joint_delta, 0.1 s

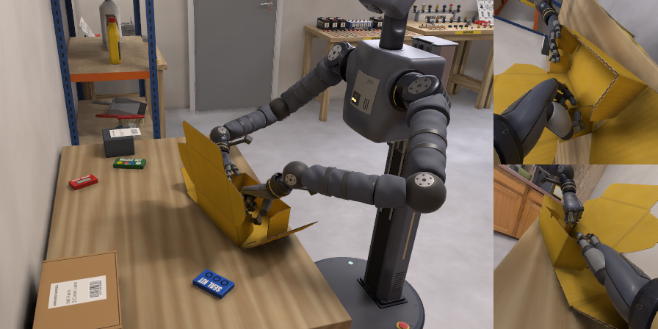R joints 32 33 -43 78 108 -53 -67, 536 -83 15, 1 50 -86, 32 82 48, 27, tips 55 105 72, 28 145 93, 4 149 108, -17 146 96, -40 123 85. L joints 51 53 -70 105 63 -39 -39, 554 170 55, 46 9 -88, -19 98 0, 7, tips 19 -31 107, 18 -60 108, 6 -45 64, -10 -42 56, -22 -41 52. Torso joints 680. Base. Camera 928 1199 778, -30 -84 -45, -95 32 4

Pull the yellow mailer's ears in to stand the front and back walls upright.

R500495494491495498496503t501497504i499499502m500504495r500499501l500500501 L527548501545574493483511t498508500i499491500m500501508r500501505l501501504 B500500500
